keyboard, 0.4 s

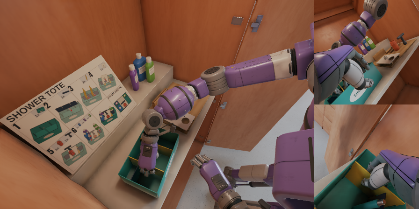R -62 623 208, -1 100 -6, -23 -7 -97, 0, tips 16 39 124, 21 53 126, 4 51 125, -12 48 122. L 129 570 198, -24 81 53, 33 59 -74, 26, tips 15 -27 124, 21 -68 125, 4 -67 125, -13 -67 122. Base. Camera 697, -5 74 67, 100 7 0

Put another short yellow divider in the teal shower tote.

R> d1 f10 thumb -1 -9 3 index 1 6 2 middle 0 2 1
